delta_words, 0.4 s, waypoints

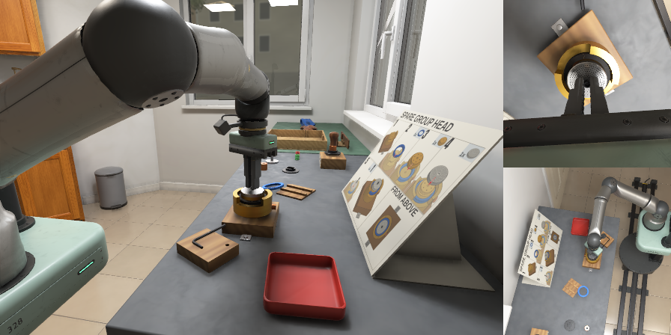R 1 222 630, 0 100 0, -74 0 67, 8. Base. Camera 326, 0 28 96, 100 0 0

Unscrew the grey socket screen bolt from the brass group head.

R down 1 ccw 1 open 15 B500500500
